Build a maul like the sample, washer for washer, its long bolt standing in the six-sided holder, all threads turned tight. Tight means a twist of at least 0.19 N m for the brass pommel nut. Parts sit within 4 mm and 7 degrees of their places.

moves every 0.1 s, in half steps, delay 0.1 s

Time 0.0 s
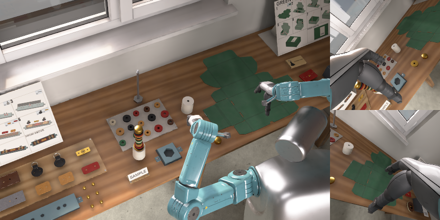C554 R618819498500600500479500598096t515488623i521606624m504606625e690794492 L546820455500600500522500402096t515512623i521394624m504394625e534820381

hold
Rm500498500
Ri498500500m500481499
Ri496500500m500456485
Ri495500500m501444462
Rm502457456
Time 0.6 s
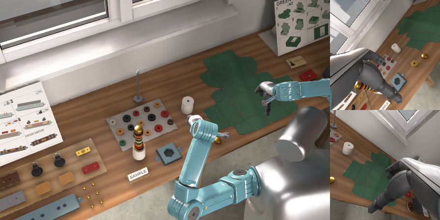C554 R618819498500600500479500598082t515488623i518606624m504563611e690794492 L546820455500600500522500402096t515512623i521394624m504394625e534820381

Rm502480467
hold
Ri499502499m501498493
Rm500500495
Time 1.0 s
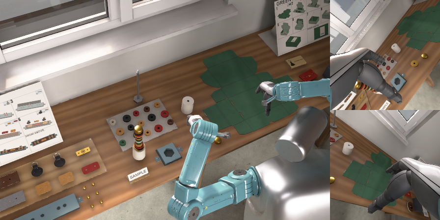C554 R618819498500600500479500598071t515488623i516604624m506544579e690794492 L546820455500600500522500402096t515512623i521394624m504394625e534820381

R500496500 L500498500
R501490498e499492497 L501490498e498492499
R500480496e499484494 L500480496e497482498
R500470496502500501500e501474491 L500470496502500501500e497470493
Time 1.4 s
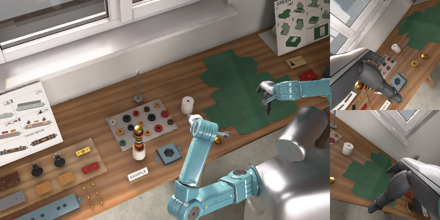C554 R618816498500600500479500598071t515488623i515603625m506544574e690792491 L546817455500600500522500402096t515512623i521394624m504394625e534818381

R500462496e501466487 L499462497e498460492
R501454498e501462484 L501454498e502450489
R501446498e500460481 L501448498e506442490
R500450500e500460481 L501450498e506444490
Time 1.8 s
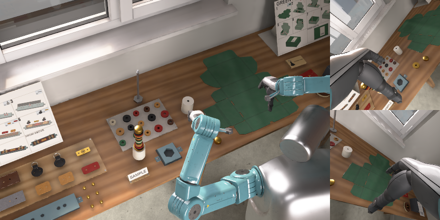C554 R618806497500600501479499598071t515488623i515603625m506544574e690784488 L546808454500600501522501402096t515512623i521394624m504394625e534808379

R500456500e501460484 L501456498e504450490
R500460500e502462485 L500458500e502452489
R501458498e502460485 L500458500e502452489
R500456500e501460484 L500458500e502450489
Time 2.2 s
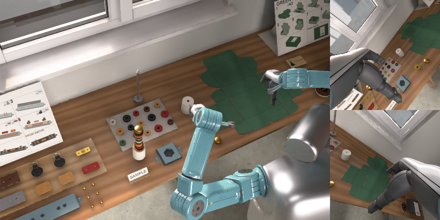C554 R618797497500600500479499598071t515488623i515603625m506544574e690776484 L546798454500600501522501402096t515512623i521394624m504394625e535797377

R500458500e502460485 L500460500e502452489
R500458500e502460485 L500458500e504450490
R500460500e502460485 L500458500e504452490
R500460500e501462487 L500460500e502452489
